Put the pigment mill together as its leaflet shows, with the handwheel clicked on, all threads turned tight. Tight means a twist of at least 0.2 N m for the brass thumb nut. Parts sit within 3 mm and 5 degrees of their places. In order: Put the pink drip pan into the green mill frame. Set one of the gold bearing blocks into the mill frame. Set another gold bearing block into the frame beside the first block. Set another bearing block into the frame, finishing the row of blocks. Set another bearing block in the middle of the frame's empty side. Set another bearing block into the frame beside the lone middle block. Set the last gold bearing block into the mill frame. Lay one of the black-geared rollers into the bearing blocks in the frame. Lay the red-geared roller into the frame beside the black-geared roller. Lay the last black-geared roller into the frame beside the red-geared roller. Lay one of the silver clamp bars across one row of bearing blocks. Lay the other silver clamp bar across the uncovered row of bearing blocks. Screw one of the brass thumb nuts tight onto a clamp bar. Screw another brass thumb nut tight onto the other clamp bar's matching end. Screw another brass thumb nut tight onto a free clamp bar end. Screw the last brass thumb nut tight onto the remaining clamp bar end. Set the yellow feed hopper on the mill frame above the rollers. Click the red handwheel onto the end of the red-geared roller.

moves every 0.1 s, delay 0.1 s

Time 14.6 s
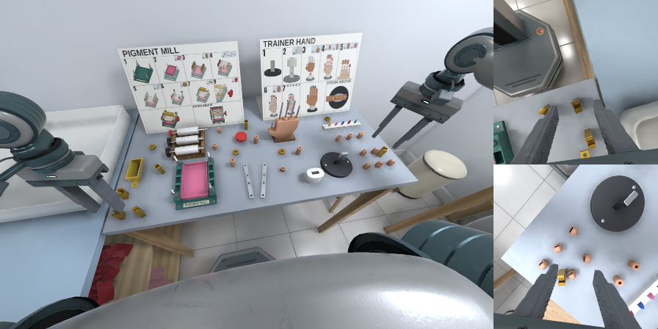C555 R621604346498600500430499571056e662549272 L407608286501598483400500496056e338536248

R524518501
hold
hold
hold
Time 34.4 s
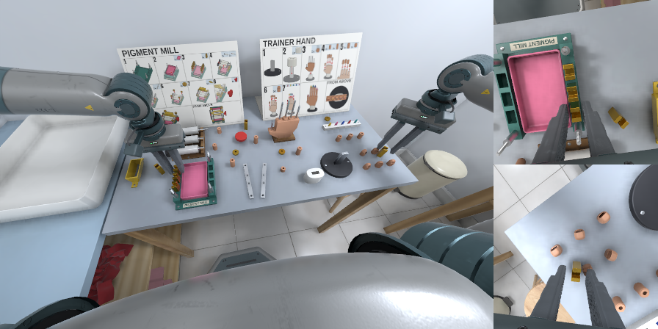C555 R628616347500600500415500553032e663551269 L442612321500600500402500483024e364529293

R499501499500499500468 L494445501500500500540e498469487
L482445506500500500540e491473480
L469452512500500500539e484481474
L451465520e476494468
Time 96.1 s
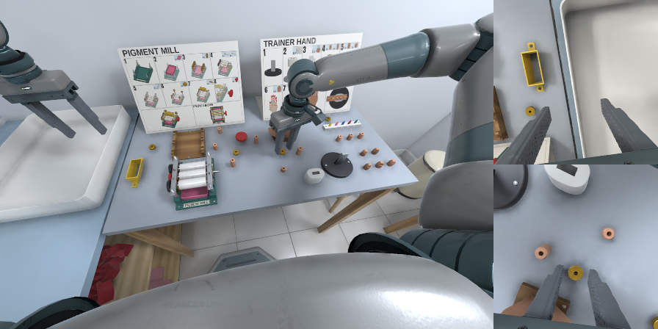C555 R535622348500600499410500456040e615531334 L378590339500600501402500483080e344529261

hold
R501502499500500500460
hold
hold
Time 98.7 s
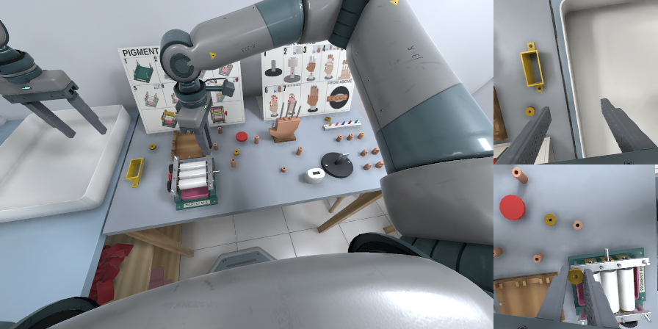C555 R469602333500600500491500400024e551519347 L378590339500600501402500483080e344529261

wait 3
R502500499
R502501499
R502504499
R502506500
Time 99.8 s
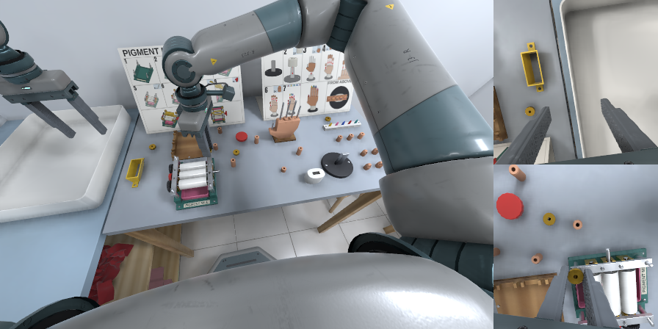C555 R469605333500600500490500400024e551521348 L378590339500600501402500483080e344529261

R501504499
R501502499
hold
hold
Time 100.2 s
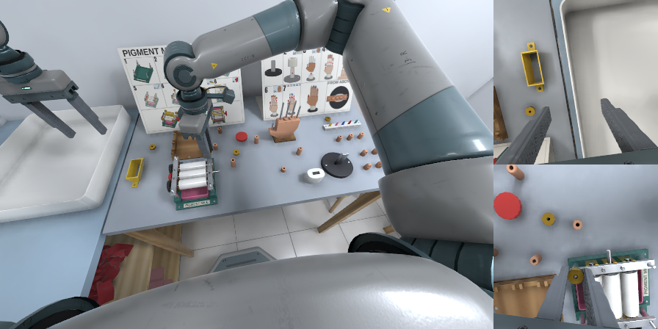C555 R469606333500600500490500400024e551522348 L378590339500600501402500483080e344529261

R501500499500523500500
R501500499501547500500e497490497
R501499499500568500500
R501500500500576500500e495482494
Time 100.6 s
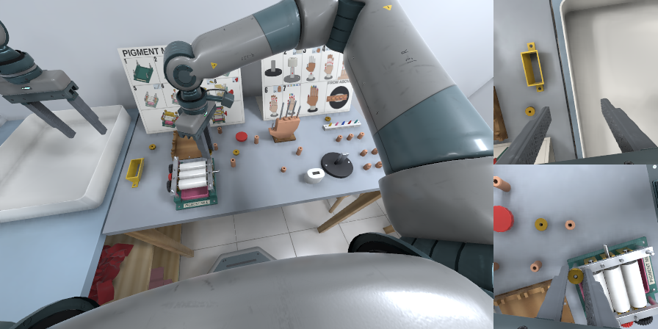C555 R469606333500600500455500410024e550519348 L378590339500600501402500483080e344529261

R501500500500579500500
R501500500500579500500
R501500500500580500500e494482493
R501500500500580500500
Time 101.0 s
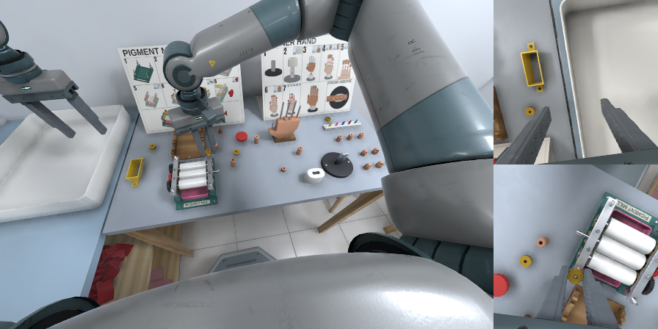C555 R469606333500600500404500474024e549513346 L378590339500600501402500483080e344529261

R502500500500581500500
R502500500500582500500e492479491
R502500500500583500500
R502500500500583500500
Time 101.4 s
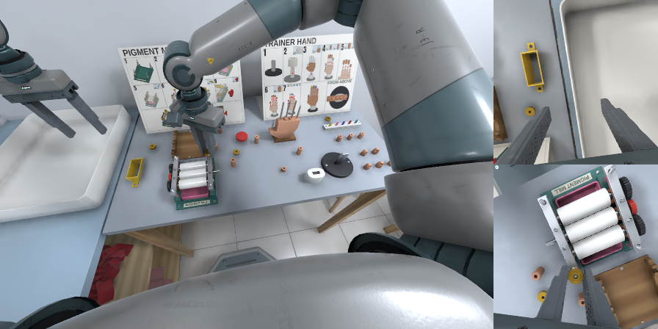C555 R469606333500600499418500557024e547507343 L378590339500600501402500483080e344529261

R502500500500584500500e488475486
R502500500500584499500
R502500500500584499500
R502500499500584499500e482471481
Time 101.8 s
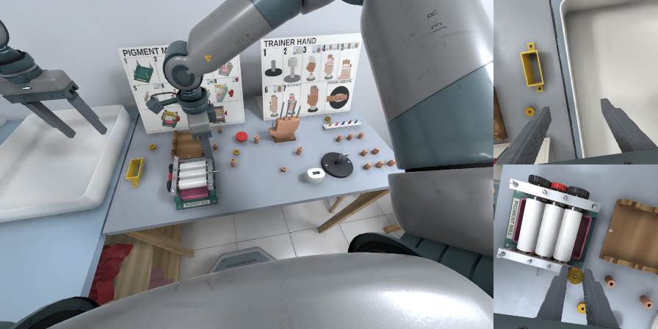C555 R469606334500600499493501600024e544499338 L378590339500600501402500483080e344529261

R502500499500584500500
R502500499500584500500
R503500499500584500500e476470474
R503500499500584499500
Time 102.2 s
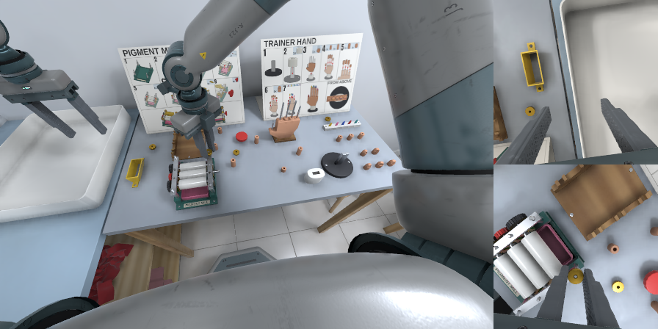C555 R469606334499600499581501559024e539489331 L378590339500600500402500483080e344529261

R502500499500584499500
R502500499500584499500
R502500499500584499500
R502500499500583499500
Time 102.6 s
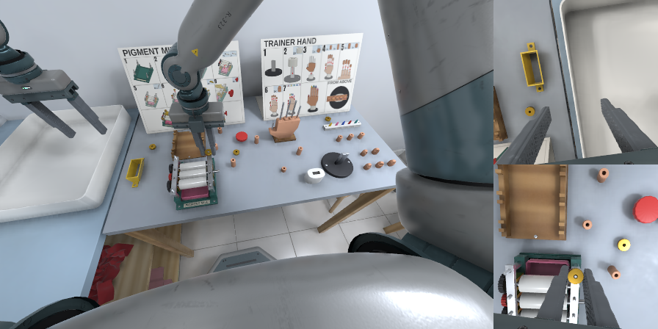C555 R469606334499600499599501484024e530480322 L378590339500600500402500483080e344529261

R502500499501553499500
R502500498501504499510e499503502
R502500499501459500500e521520527
R502500499500432500500
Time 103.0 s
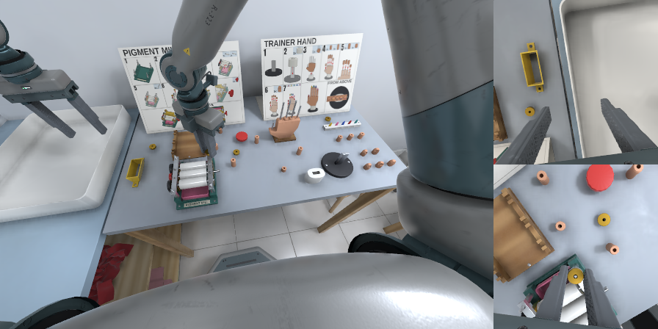C555 R469606333500600500591500458034e528478319 L378590339500600501402500483080e344529261

R501499501500421500500
R500499501500418500500
R500498500500417500500
R500499500500417501500e523534529
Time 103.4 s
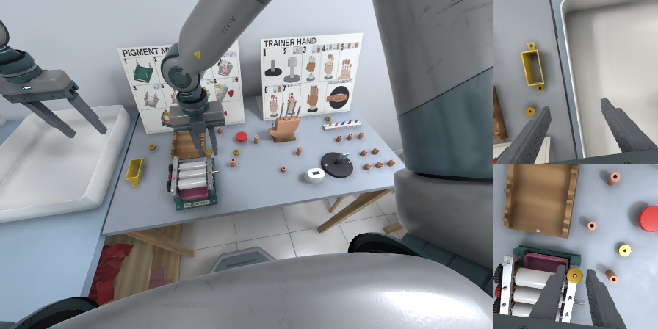C555 R469606333500600500591500541034e537488330 L378590339500600501402500483080e344529261

R501499499500417501500
R502499499500416501500
R502499499500416500500
R501499499500416500500e513532519
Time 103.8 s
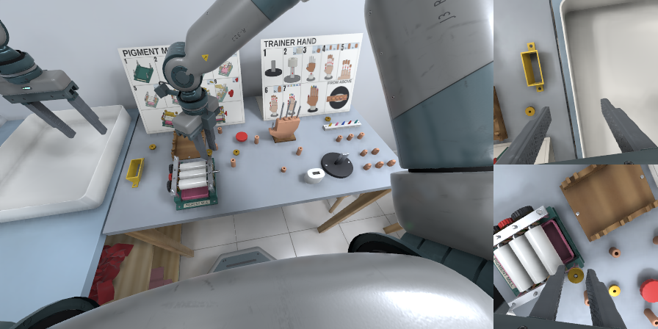C555 R469606333500600500525500597034e544498338 L378590339500600501402500483080e344529261

R501500500500417500500
R501499500500417500500e509528514
R501499500500417500500
R501499499500418500500e506525511
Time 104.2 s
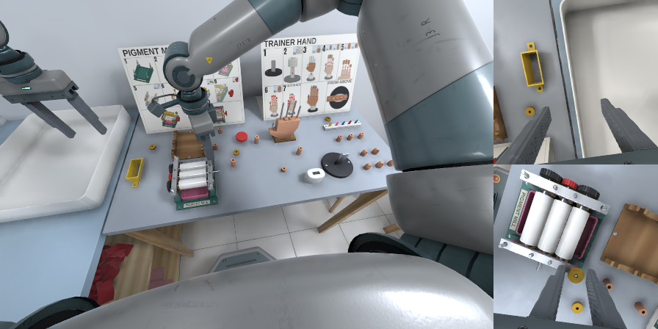C555 R469606333500600500440500580034e547506342 L378590339500600501402500483080e344529261

R501500499500419500500
R501500499500420500500
R501500499500420500500e504523509
R501499499500420500500
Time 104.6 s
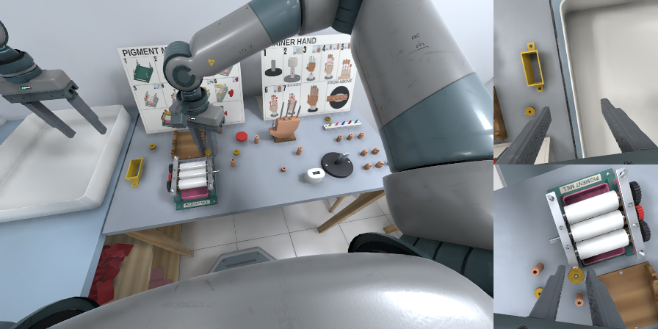C555 R469606333500600500400500507034e549514346 L378590339500600501402500483080e344529261

R501499499500420500500e503517506
R501499499500420500500
R501499499500420500500
R501499499500420500500e503520506
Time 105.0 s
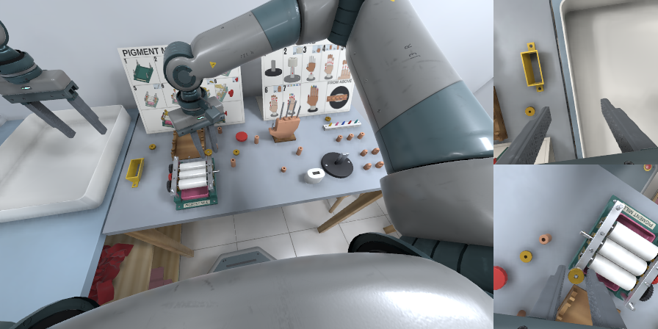C555 R469606333500600500430500429034e550519347 L378590339500600501402500483080e344529261

R501500500501426500500
R501500499500446500500
R501500499
hold
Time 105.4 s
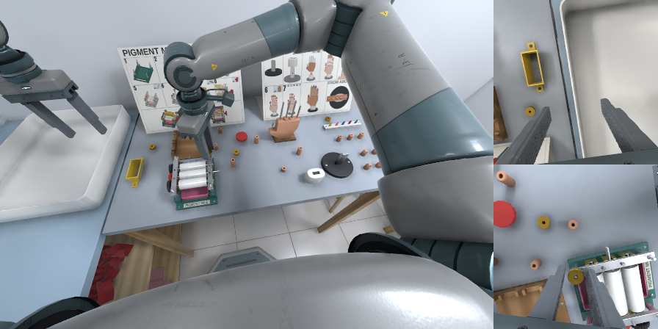C555 R469606333500600500487500401034e551523349 L378590339500600501402500483080e344529261

hold
hold
hold
R501499499501524501467e499493498
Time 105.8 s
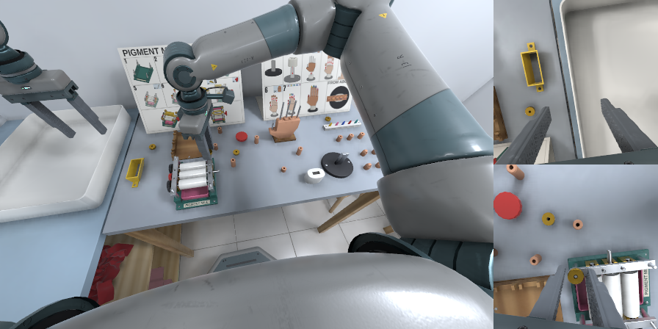C555 R469606333500600500491500400034e551524349 L378590339500600501402500483080e344529261

R501499499501547501500
R501499499501567501500
R501499500500576500500e496483495
R501499500500579500500
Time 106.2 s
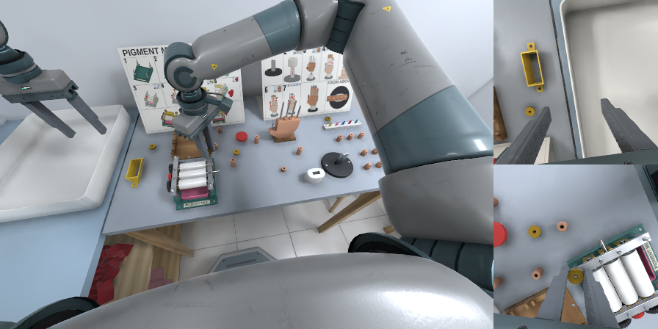C555 R469606333500600501438500421024e551520348 L378590339500600501402500483080e344529261

R502499500500580500500
R502499500500580500500
R502499500500580500500e494482493
R502499500500581500500
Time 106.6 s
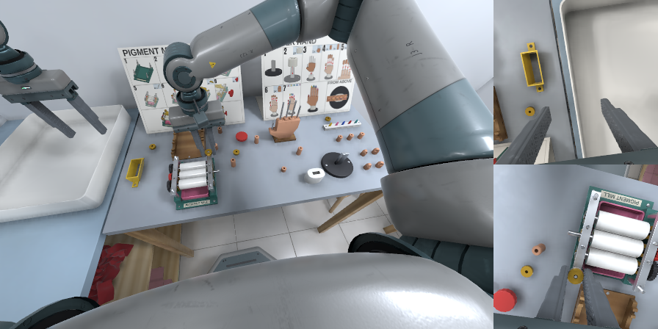C555 R469606333500600500400500495024e549514346 L378590339500600501402500483080e344529261

R502499500500582500500
R502499500500583500500e492478491
R502499500500583500500
R502499499500584499500
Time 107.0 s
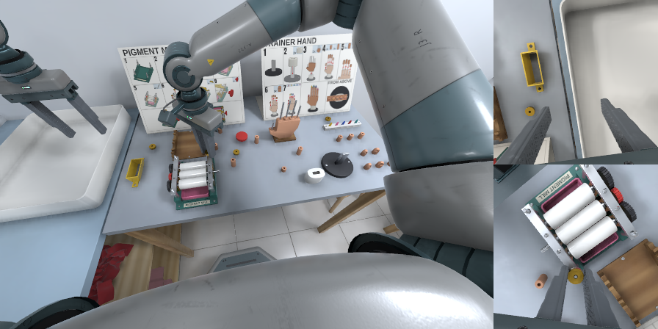C555 R469606333500600499432501574024e547508343 L378590339500600501402500483080e344529261

R502499499500584499500e489475487
R502499499500584499500
R502499499500584499500
R502499499500584499500e485472482
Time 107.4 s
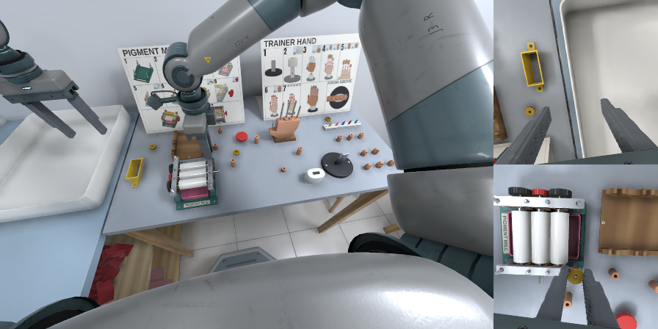C555 R469606333500600499527501596024e544500339 L378590339500600501402500483080e344529261

R502499499500584500500
R502499499500584500500
R502499499500584500500
R502499499500584500500e475470473
